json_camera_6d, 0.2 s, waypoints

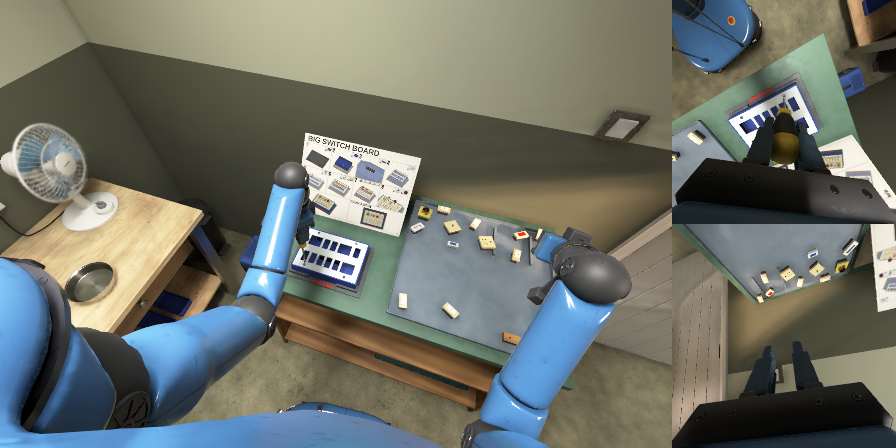R 459 38 638, 38 -18 91, -87 -39 29, 26. L -101 29 869, 0 60 80, -54 -68 50, 30. Base. Camera 945, 0 -60 -80
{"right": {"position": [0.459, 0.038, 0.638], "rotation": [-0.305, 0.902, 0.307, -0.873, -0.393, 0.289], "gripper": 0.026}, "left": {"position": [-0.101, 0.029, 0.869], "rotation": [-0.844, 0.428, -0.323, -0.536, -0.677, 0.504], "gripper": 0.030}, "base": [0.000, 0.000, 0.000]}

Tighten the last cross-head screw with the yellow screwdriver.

{"right": {"position": [0.459, 0.038, 0.638], "rotation": [-0.305, 0.901, 0.308, -0.873, -0.394, 0.289], "gripper": 0.026}, "left": {"position": [-0.106, 0.028, 0.870], "rotation": [-0.077, 0.798, -0.598, -0.997, -0.062, 0.046], "gripper": 0.000}, "base": [0.000, 0.001, 0.000]}
